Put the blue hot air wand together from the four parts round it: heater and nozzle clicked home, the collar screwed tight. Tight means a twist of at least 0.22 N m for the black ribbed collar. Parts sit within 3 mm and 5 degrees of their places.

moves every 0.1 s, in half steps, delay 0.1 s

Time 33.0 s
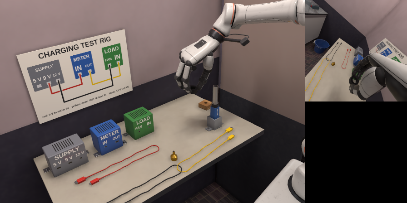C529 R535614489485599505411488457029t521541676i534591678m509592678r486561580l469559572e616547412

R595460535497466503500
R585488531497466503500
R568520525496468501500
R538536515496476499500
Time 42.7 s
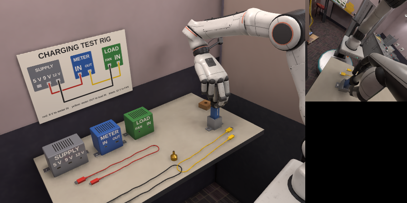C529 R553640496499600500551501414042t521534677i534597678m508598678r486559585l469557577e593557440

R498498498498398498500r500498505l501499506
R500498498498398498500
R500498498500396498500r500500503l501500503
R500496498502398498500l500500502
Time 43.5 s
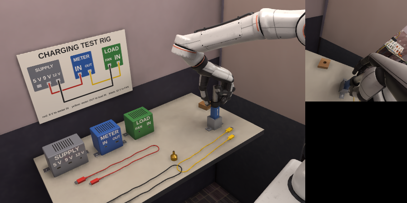C529 R553640497500600500592500540043t521534677i534598678m508598678r486557593l470555585e604549419

R501498496502396500500
R501496496502398502500
R501496496502404502500
R503496497502410502500
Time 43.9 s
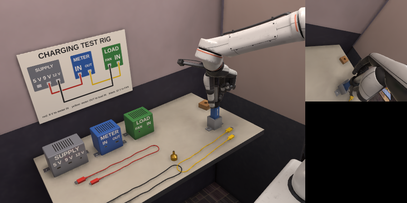C529 R552640496501600499529501596042t521535677i534598678m508598678r486557594l470555585e627547401

R503498497502420502500
R502496498501436504500
R502496500501448504500
R502496500502454502500
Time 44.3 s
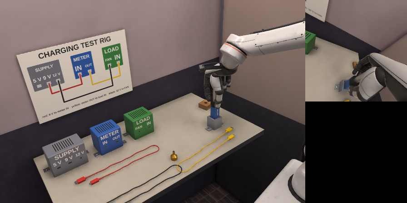C529 R552640496501600499474501597042t521535677i534598678m508598678r486557594l470555585e633549391

R502498500502458502500
R502498500500462502500
R502498500500464502500
R502498500500466502500
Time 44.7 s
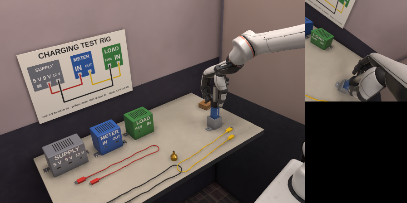C529 R552640496501600500449501586042t521535677i534598678m508598678r486557594l470555585e632549389

R502498500500466502500
R502498502500464502500
R502498502500462502500
R500498500500460502500
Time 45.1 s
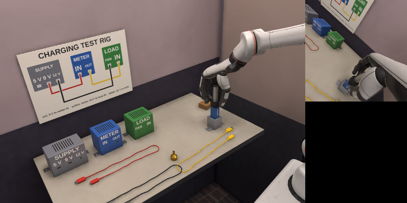C529 R552640496501600500425500567042t521535677i534598678m508598678r486557594l470555585e627549390

R500500500498454502500
R500498500498450502500
R502500500498444502500
R502500500498438502500
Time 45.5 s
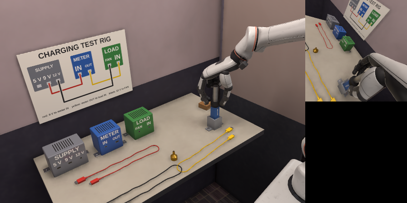C529 R552640496500600501409500541042t521535677i534598678m508598678r486557594l470555585e624548395

R502500502498432502500
R502498502498428500500
R500498500496420499500
R500500500496416499500
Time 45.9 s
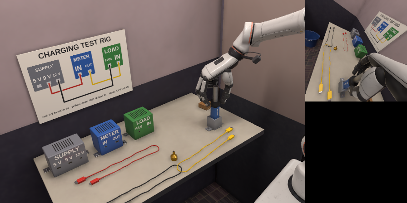C529 R553640496500600502400500491042t521535677i534598678m508598678r486557594l470555585e618547409

R502502502496412499500
R502500500496414499500
R500500500497430497500
R500500500497452497500
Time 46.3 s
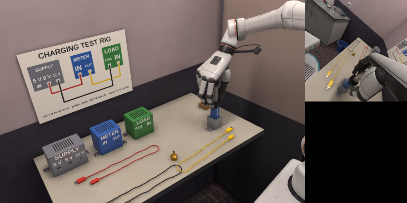C529 R553640496498600502430500428042t521535677i534598678m508598678r486557594l470555585e609550430

R500500500497474497500
hold
hold
hold
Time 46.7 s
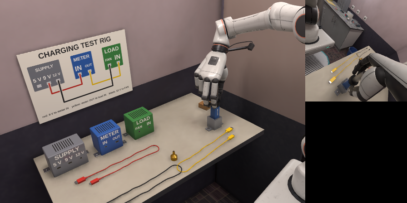C529 R552640496499600501443500418042t521535677i534598678m508598678r486557594l470555585e607551434

hold
R502498498
R503498497
hold
hold
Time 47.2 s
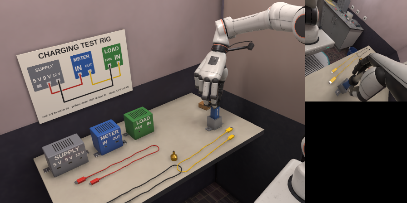C529 R553640496500600500443500418042t521535677i534598678m508598678r486557594l470555585e607551434

hold
Rt500505500i500496500m501495500
R502498498500502500500
R502498498500504500500t500505500i500496500m500494500
R500500500500506500500t500499500i500496500m500494500
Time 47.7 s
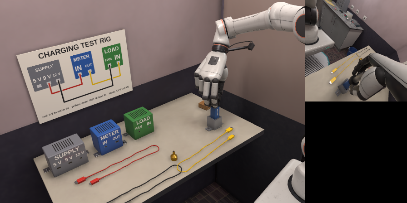C529 R553640496500600500442500418034t521539677i534595678m509594678r486557594l470555585e607551434

R500500500500510500500i500496501m500499500
R500498498500518500500i500496500
R502498498500534500500i500494500
R502500498500554500500t501508498i499496498m500494498r500500499l500501499
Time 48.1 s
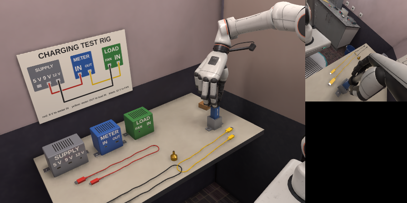C529 R553640496500600500434500425033t521537677i534591678m509592678r486557594l470555585e608551432

R502498498502572502500t501516497i499494498m499491497r500500496l501500496
R500498498503582503500t502522495i498492497m499488496l501501496
R500498498504584501500t502520495r500500496l501501496
R500498498504582501500i498491497r500500496l501501496
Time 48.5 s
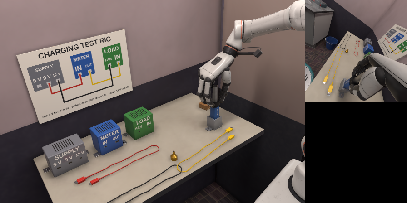C529 R553640496501600499404500471028t521540677i534589678m509590678r486557590l470556581e614548420

R502498500503578503500t501520495r499500496
R502498500503572503500r499501496l500501497
R500498500504566501500i499491498r500501496l500501497
R500498498504558499500
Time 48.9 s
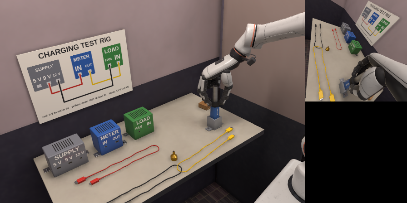C529 R553640496500600498404501527028t521540677i534589677m509590678r486557585l470557577e620547402

R500498498504552501500m500489496r500501496l500501497
R500498500504546501500
R500498500504542499500
R500498500502540498500r499502498l500501498
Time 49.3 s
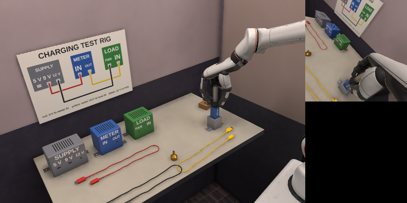C529 R553640496500600499423500564028t521540677i534588678m509590678r486558581l469559574e627549391

R500498500502538498500
R502498500502536498500
R500498500502534500500r500502499
R500498500502534500500
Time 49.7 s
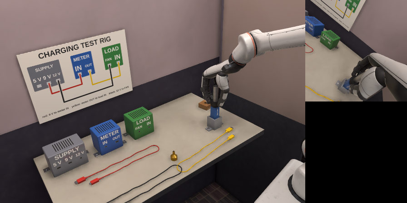C529 R553640496499600500444500583028t521540677i534588678m509590678r486560579l469559572e631550388

R500498500500536498500
R500498500500538498500
R500498502500542498500
R502498502500546500500
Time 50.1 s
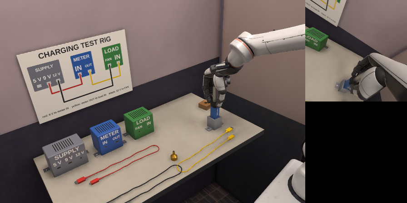C529 R553640496500600500466500594028t521540677i534588678m509590678r486561579l469559572e633550389

R502500500500556500500
R500498502500568498500
R500498502500582498500
R500498502498594498500
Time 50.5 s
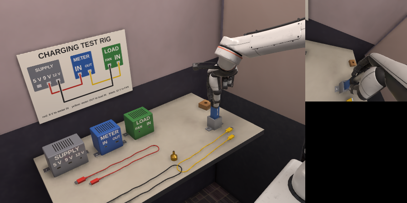C529 R553640496498600500521500598028t521540677i534588678m509590678r486561579l469559572e629548399

R502500502498598498500
R500502502498600498500
R502502500497602497500
R502502500497602497500
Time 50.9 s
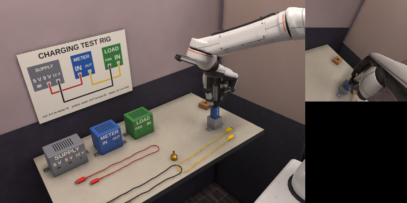C529 R553640496498600502576500565028t520540677i534588678m509590678r486561579l469559572e615547410

R502502500496602499500
R500502498496604499500
R500502498496602499500
R500502498496604501500t504520494i498492497m499488495
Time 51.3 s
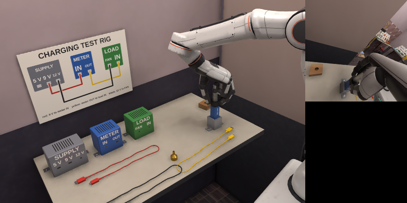C529 R553640496500600502600500494028t520540677i534588678m509591678r486561579l469559572e597551425

R502502498496604501500
R502502498497602503500
R500502498497602503500
R501500496497598503500
